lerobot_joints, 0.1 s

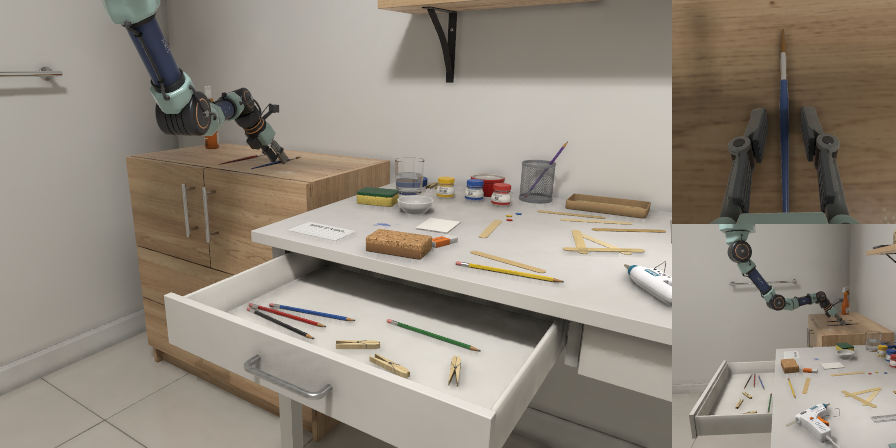R joints -114 29 69 -18 -59 27, -205 621 174, 0 67 -74, 100 1 0, 32. Torso joints 240. Base. Camera 909 -587 435, -57 77 -28, 81 59 -1
{"j1.pos": -113.6, "j2.pos": 28.6, "j3.pos": 68.9, "j4.pos": -17.9, "j5.pos": -59.2, "j6.pos": 27.1, "grip.pos": 34, "t1.pos": 239.9, "forward.pos": 0.0, "left.pos": 0.0, "turn_left.pos": 0.0}

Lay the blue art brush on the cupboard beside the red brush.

{"j1.pos": -113.7, "j2.pos": 28.4, "j3.pos": 70.1, "j4.pos": -17.8, "j5.pos": -60.1, "j6.pos": 26.8, "grip.pos": 34, "t1.pos": 239.9, "forward.pos": 0.0, "left.pos": 0.0, "turn_left.pos": 0.0}
